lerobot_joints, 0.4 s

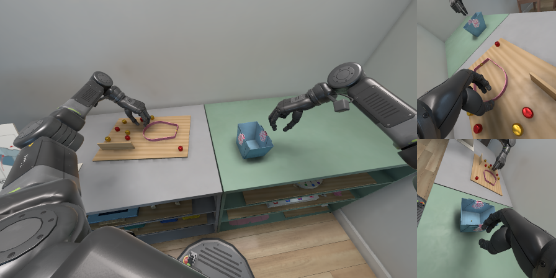R joints 89 23 -72 61 109 -80 -55, 570 -72 141, 0 0 -100, -2 100 0, 22, tips 15 28 125, 24 65 125, 6 65 125, -10 40 66, -21 39 60. L joints 70 65 -54 45 109 -96 -92, 462 547 64, 0 0 -100, -31 95 0, 24, tips 15 -27 124, 24 -66 125, 7 -66 125, -10 -40 66, -21 -39 60. Torso joints 278. Base. Head 22 44. Camera 95 33 508, 63 27 -73, 37 -93 -2
{"right_j1.pos": 88.6, "right_j2.pos": 23.5, "right_j3.pos": -72.3, "right_j4.pos": 61.2, "right_j5.pos": 108.7, "right_j6.pos": -79.9, "right_j7.pos": -54.8, "right_grip.pos": 23, "right_thumb_x.pos": 14.8, "right_thumb_y.pos": 28.2, "right_thumb_z.pos": 124.6, "right_index_x.pos": 24.0, "right_index_y.pos": 65.0, "right_index_z.pos": 125.2, "right_middle_x.pos": 6.2, "right_middle_y.pos": 65.4, "right_middle_z.pos": 125.3, "right_ring_x.pos": -9.6, "right_ring_y.pos": 40.2, "right_ring_z.pos": 65.8, "right_little_x.pos": -21.1, "right_little_y.pos": 39.4, "right_little_z.pos": 59.6, "left_j1.pos": 70.2, "left_j2.pos": 64.7, "left_j3.pos": -54.0, "left_j4.pos": 45.1, "left_j5.pos": 109.3, "left_j6.pos": -96.2, "left_j7.pos": -92.0, "left_grip.pos": 25, "left_thumb_x.pos": 15.0, "left_thumb_y.pos": -27.2, "left_thumb_z.pos": 124.4, "left_index_x.pos": 23.5, "left_index_y.pos": -66.1, "left_index_z.pos": 125.3, "left_middle_x.pos": 6.5, "left_middle_y.pos": -66.4, "left_middle_z.pos": 125.5, "left_ring_x.pos": -9.9, "left_ring_y.pos": -40.0, "left_ring_z.pos": 66.4, "left_little_x.pos": -20.8, "left_little_y.pos": -39.4, "left_little_z.pos": 59.8, "t1.pos": 277.9, "forward.pos": 0.0, "left.pos": 0.0, "turn_left.pos": 0.0, "pan.pos": 21.7, "tilt.pos": 43.8}

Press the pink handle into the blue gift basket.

{"right_j1.pos": 88.6, "right_j2.pos": 23.5, "right_j3.pos": -72.3, "right_j4.pos": 61.3, "right_j5.pos": 108.7, "right_j6.pos": -79.9, "right_j7.pos": -54.8, "right_grip.pos": 23, "right_thumb_x.pos": 14.9, "right_thumb_y.pos": 28.5, "right_thumb_z.pos": 124.6, "right_index_x.pos": 23.9, "right_index_y.pos": 64.7, "right_index_z.pos": 125.1, "right_middle_x.pos": 5.9, "right_middle_y.pos": 65.3, "right_middle_z.pos": 125.3, "right_ring_x.pos": -9.7, "right_ring_y.pos": 40.4, "right_ring_z.pos": 65.4, "right_little_x.pos": -21.7, "right_little_y.pos": 39.4, "right_little_z.pos": 59.1, "left_j1.pos": 65.9, "left_j2.pos": 63.4, "left_j3.pos": -53.5, "left_j4.pos": 43.0, "left_j5.pos": 109.8, "left_j6.pos": -93.2, "left_j7.pos": -95.3, "left_grip.pos": 20, "left_thumb_x.pos": 15.0, "left_thumb_y.pos": -32.2, "left_thumb_z.pos": 123.4, "left_index_x.pos": 23.5, "left_index_y.pos": -64.1, "left_index_z.pos": 125.3, "left_middle_x.pos": 6.5, "left_middle_y.pos": -63.4, "left_middle_z.pos": 124.5, "left_ring_x.pos": -9.9, "left_ring_y.pos": -40.0, "left_ring_z.pos": 65.4, "left_little_x.pos": -20.9, "left_little_y.pos": -39.4, "left_little_z.pos": 58.8, "t1.pos": 277.8, "forward.pos": -0.1, "left.pos": 0.0, "turn_left.pos": 0.0, "pan.pos": 21.7, "tilt.pos": 43.8}
